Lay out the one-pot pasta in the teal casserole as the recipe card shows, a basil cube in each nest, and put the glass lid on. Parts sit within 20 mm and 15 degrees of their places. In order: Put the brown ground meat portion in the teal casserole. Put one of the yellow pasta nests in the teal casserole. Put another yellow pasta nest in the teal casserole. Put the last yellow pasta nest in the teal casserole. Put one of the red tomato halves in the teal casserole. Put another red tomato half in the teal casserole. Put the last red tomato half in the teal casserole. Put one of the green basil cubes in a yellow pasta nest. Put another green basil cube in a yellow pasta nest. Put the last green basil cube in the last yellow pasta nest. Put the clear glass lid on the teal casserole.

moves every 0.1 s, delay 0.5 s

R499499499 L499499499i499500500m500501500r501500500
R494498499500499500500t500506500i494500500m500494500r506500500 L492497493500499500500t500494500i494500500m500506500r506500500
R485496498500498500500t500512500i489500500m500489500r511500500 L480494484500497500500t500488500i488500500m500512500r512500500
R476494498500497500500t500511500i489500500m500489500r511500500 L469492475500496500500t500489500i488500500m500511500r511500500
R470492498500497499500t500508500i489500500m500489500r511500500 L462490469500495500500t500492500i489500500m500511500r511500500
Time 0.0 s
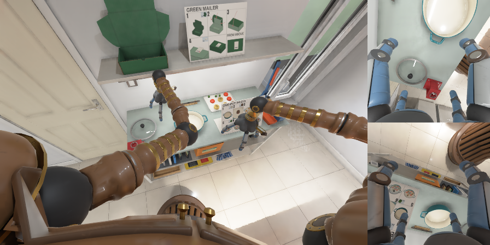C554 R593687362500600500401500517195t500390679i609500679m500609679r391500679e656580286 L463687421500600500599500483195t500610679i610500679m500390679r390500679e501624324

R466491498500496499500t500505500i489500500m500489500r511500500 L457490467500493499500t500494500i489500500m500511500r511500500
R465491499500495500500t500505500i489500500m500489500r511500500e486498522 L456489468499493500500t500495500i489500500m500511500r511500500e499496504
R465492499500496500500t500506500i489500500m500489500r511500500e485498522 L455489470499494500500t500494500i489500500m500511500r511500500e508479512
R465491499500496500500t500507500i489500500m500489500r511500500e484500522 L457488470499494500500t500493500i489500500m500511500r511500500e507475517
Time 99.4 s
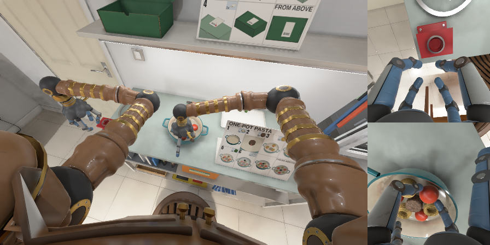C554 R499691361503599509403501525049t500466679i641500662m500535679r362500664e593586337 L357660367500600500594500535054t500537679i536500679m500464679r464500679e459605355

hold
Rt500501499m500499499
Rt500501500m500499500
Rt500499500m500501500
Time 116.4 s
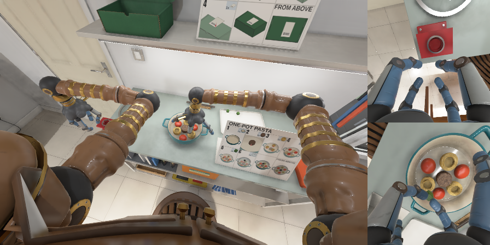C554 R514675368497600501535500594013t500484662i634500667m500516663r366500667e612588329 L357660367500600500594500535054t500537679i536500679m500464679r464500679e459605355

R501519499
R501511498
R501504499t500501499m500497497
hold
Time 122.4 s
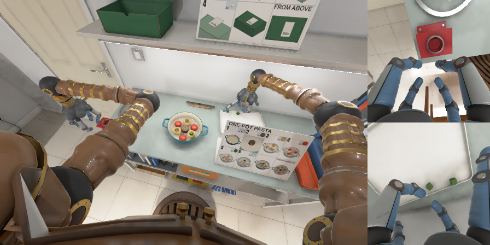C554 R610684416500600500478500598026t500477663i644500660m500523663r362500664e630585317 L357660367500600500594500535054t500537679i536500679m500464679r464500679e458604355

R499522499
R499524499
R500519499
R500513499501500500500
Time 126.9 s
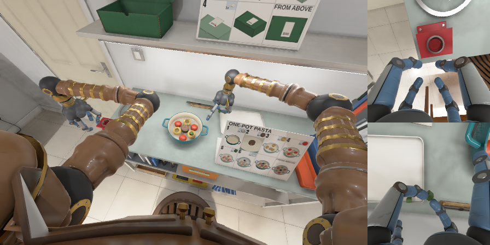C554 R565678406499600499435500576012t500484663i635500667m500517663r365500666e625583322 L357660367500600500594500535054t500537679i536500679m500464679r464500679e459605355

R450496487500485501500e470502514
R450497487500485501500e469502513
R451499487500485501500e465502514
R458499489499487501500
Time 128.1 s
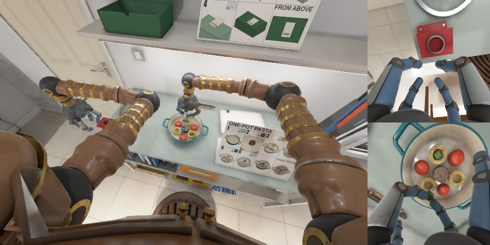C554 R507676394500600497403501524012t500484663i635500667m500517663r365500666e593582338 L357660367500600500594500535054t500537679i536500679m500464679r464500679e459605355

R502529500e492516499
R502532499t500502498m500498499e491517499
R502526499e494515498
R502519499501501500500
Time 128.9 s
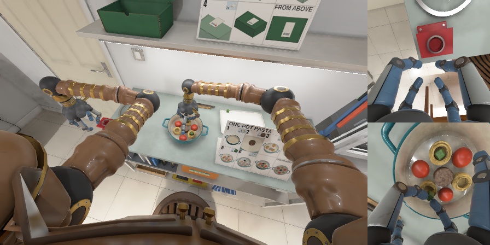C554 R507686394499600496403500524012t500484663i635500667m500517663r365500666e590587338 L357660367500600500594500535054t500537679i536500679m500464679r464500679e459605355

hold
hold
hold
hold
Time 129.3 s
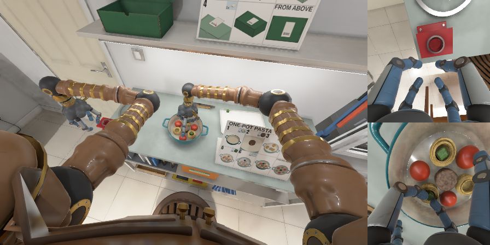C554 R507692394499600497403500525012t500485663i635500667m500517663r365500666e589590338 L357660367500600500594500535054t500537679i536500679m500464679r464500679e459604355

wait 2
Rt500501500m500498499
R501499499t500501500m500499500
Rt500499500m500501500
Rt500498500m500502500
Rt500497500m500503500
Rt500493500i505500496m500506500r495500496
Ri508500494r492500494
Ri509500493r491500493
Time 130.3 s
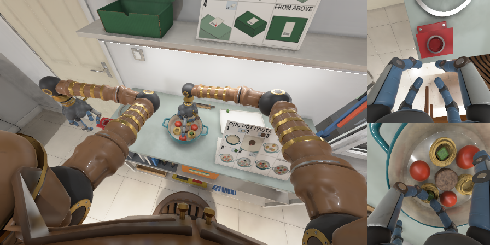C554 R507692394499600497403500525013t500485663i635500667m500517663r365500666e589590338 L357660367500600500594500535054t500537679i536500679m500464679r464500679e459604355

Ri506500495r494500495
Ri503500497r496500497
R502492499i502500498
R502479499m500500499
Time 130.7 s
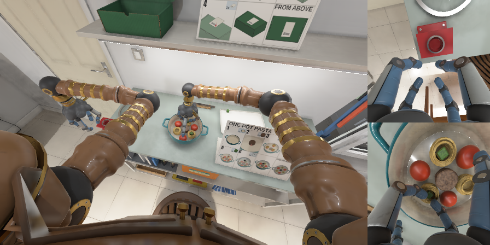C554 R507692394499600497403500525017t500482663i635500667m500519664r365500666e589590337 L357660367500600500594500535054t500537679i536500679m500464679r464500679e459604355

R509469501500504500500
R520466505501509500500e515482500
R532473510501515500500e522484496
R542487513501519500500e524493493
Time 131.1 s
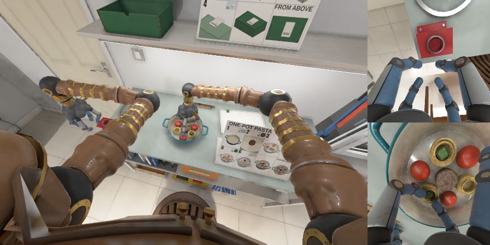C554 R507692394499600497403500525027t500477663i644500659m500524664r355500658e589590338 L357660367500600500594500535054t500537679i536500679m500464679r464500679e459604355

R546499515500521500500e522502491
R547503516500522499500e520505490
R546504515501522499500e518504491
R546504515502522499500e517502492
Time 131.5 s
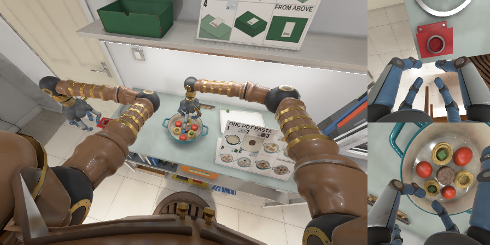C554 R512680395499600498405500532027t500477663i645500658m500524663r354500658e595584337 L357660367500600500594500535054t500537679i536500679m500464679r464500679e459604355

R547504515501522499500e514505492
R548504515501522499500e512505493
R547504515501522498500e509504494
R547504516501522498500e507504495
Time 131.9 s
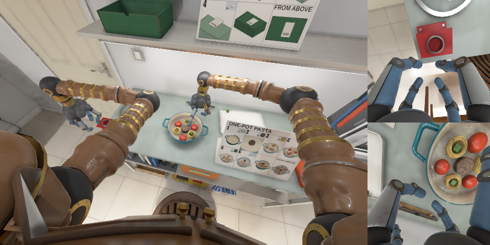C554 R531678402499600499420500560027t500477663i645500658m500524663r354500658e606583333 L357660367500600500594500535054t500537679i536500679m500464679r464500679e459605355

R546504516501522499500e505504496
R547504515501522498500e502505498
R545504515501521498500e500504498
R544504515501521498500e497504500
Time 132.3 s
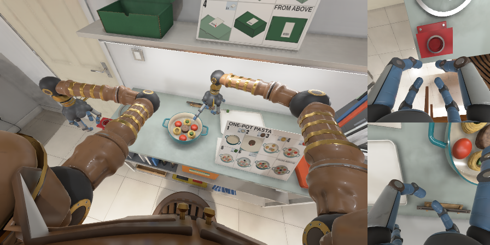C554 R549680408500600500441500581027t500477663i645500658m500524663r354500658e614584329 L357660367500600500594500535054t500537679i536500679m500464679r464500679e459605355

R539503513501518498500e494504503
R530502509501514499500e494504503
R519501505501509499500
R508500501
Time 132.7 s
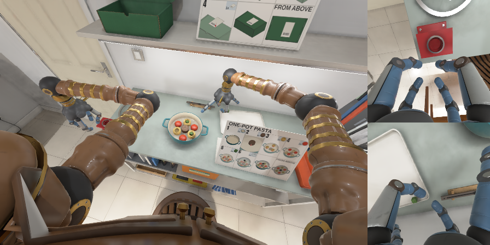C554 R572682416503600500477500597027t500477663i645500658m500524663r354500658e618585326 L357660367500600500594500535054t500537679i536500679m500464679r464500679e459605355

hold
hold
R500498499500500500500
R500501499t500497500m500502500
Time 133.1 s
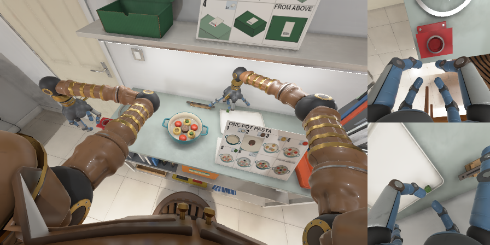C554 R589684422504600500504500600027t500477663i645500658m500524663r354500658e618586326 L357660367500600500594500535054t500537679i536500679m500464679r464500679e458604355

R499511499
R499521499
R499523499
R499519499
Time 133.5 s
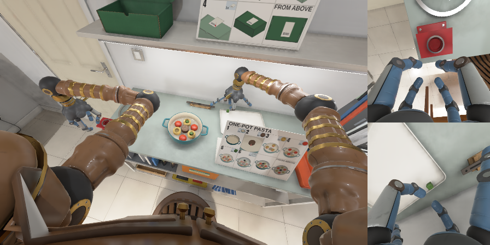C554 R591684423505600500507500600027t500477663i645500658m500524663r354500658e618586326 L357660367500600500594500535054t500537679i536500679m500464679r464500679e459605355

R500513499
R500509498
R500504498
R500500499
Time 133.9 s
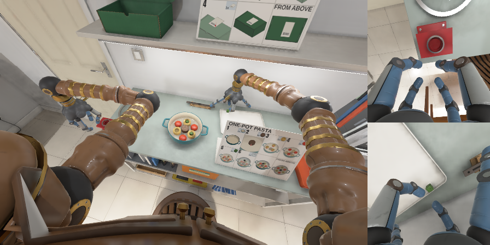C554 R591689423505600499508500600031t500474663i645500658m500525663r354500658e616589326 L357660367500600500594500535054t500537679i536500679m500464679r464500679e459605355

hold
hold
Rt500503500m500497500
Rt500505500m500495500
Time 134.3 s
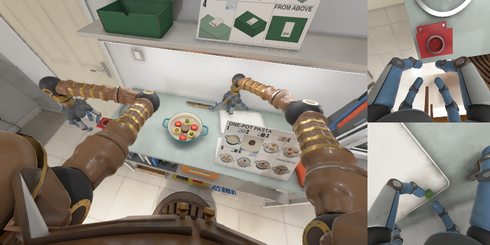C554 R591696423505600499508500600031t500474663i645500658m500525663r354500658e613594326 L357660367500600500594500535054t500537679i536500679m500464679r464500679e459605355

Rt500505500
Rt500505500m500495500
Rt500505500m500495500
Rt500505500m500495500
Rt500505500m500495500
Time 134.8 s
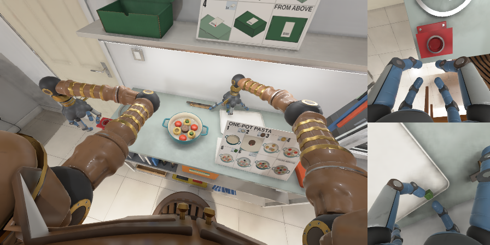C554 R591697423505600500507500600028t500476663i645500658m500524663r354500658e613594326 L357660367500600500594500535054t500537679i536500679m500464679r464500679e459605355

Rt500505500m500495500
Rt500501498m500498498
Rt500501497i496500504m500497496r503500502
R500499498i493500506r504500504
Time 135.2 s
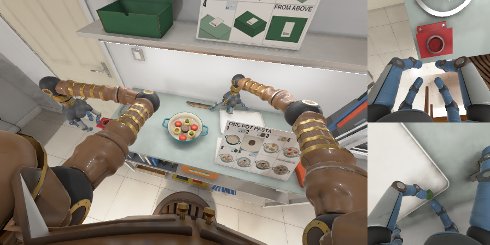C554 R591697423505600500507500600016t500482663i645500658m500518663r354500658e613594326 L357660367500600500594500535054t500537679i536500679m500464679r464500679e459605355

R500493498m500497498r504500504e496496504
R501487499t500502499i497500502r506500505e498492503
R500480499i497500502r503500502e500491502
R500476498i496500503e501490502
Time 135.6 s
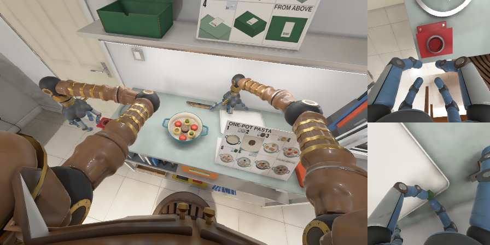C554 R591697423505600500507500600012t500485664i645500658m500517665r354500658e613594326 L357660367500600500594500535054t500537679i536500679m500464679r464500679e459605355

R501474498e502488502
R500477498
R500486499
R500495499
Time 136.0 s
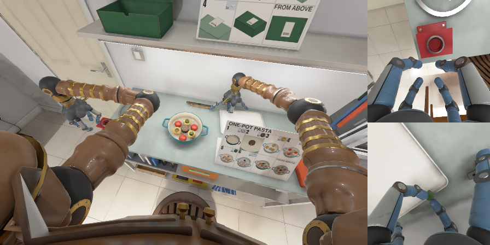C554 R591694423505600500507500600013t500484663i639500664m500516663r360500663e614591326 L357660367500600500594500535054t500537679i536500679m500464679r464500679e459604355

hold
hold
hold
hold
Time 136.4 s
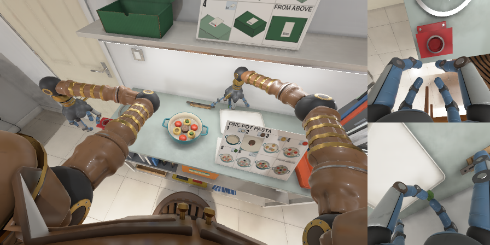C554 R591683423505600500507499600012t500484663i635500666m500516663r366500667e618586326 L357660367500600500594500535054t500537679i536500679m500464679r464500679e459605355

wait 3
R488496492
R474493486
R464492481500501500500
R458492479500501501500e497498502
R455492477500501501500e495497504
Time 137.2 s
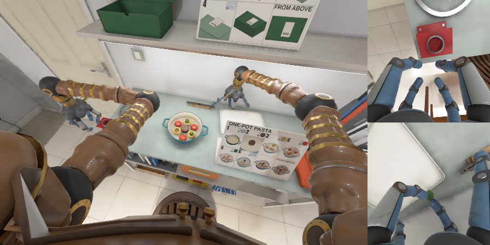C554 R591683423505600500507500600012t500484663i635500667m500516663r366500668e618585326 L357660367500600500594500535054t500537679i536500679m500464679r464500679e459605355

R455493477e492498505
R455494477499501501500e490502505
R455494478e488502506
R455496477499501502500e486502508
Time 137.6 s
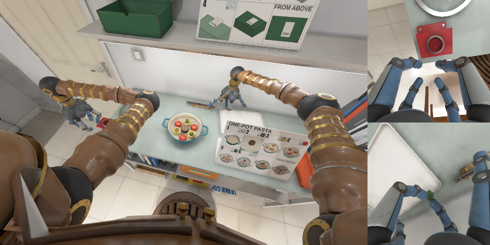C554 R581681418505600500508500600012t500484663i635500667m500516663r366500668e619585325 L357660367500600500594500535054t500537679i536500679m500464679r464500679e458605355

R455496477e485502508
R455496477500501501500e483502509
R455497477
R455497477500501501500
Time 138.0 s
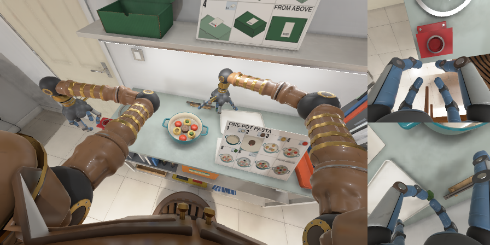C554 R563679410505600500509499600012t500484663i635500667m500516663r366500668e618584326 L357660367500600500594500535054t500537679i536500679m500464679r464500679e459605355

R455498477e478505509
R456498477e476503510
R455498477500501501500e474504510
R455498477500501502500e474506509
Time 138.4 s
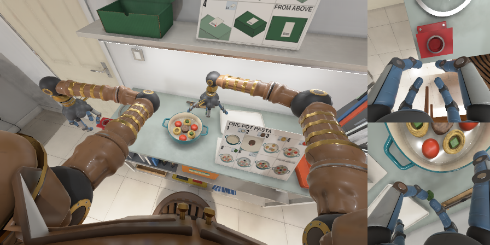C554 R540677399503600500511500599012t500484663i635500667m500516663r366500668e613583329 L357660367500600500594500535054t500537679i536500679m500464679r464500679e459605355

R455499477e471506509
R456499477499501501500e471506508
R459499478500501501500e472505507
R467499482e476505505
